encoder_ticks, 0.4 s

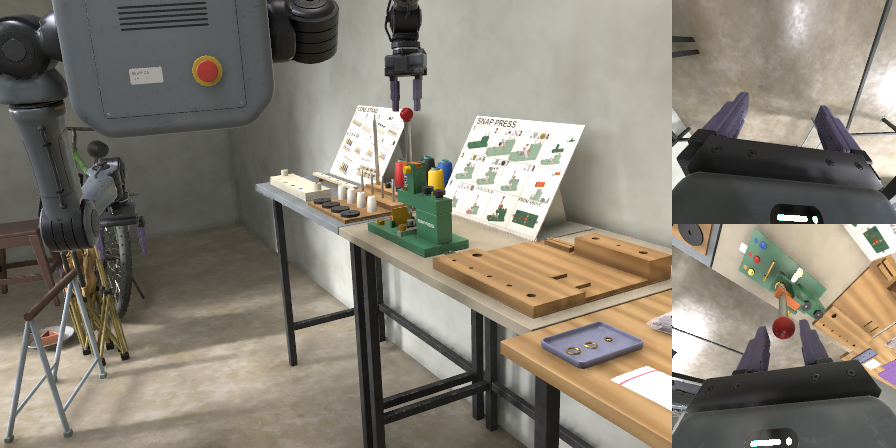R joints 123 -4 106 108 69 34 17, 348 -516 1136, -12 7 -99, -52 -86 0, 43. L joints 7 0 -4 95 2 -102 2, 469 221 821, 0 0 -100, 0 100 0, 94. Torso joints 478. Base. Camera -1126 -71 1268, 95 -16 -26, -19 -98 -7
3445,2002,3251,3281,2834,2440,2243,43,2122,2048,2000,3131,2076,891,2068,94,478,0,0,2048

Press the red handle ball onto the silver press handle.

3535,2043,3283,3180,2823,2555,2307,83,2122,2048,2000,3131,2076,891,2068,94,478,0,0,2048
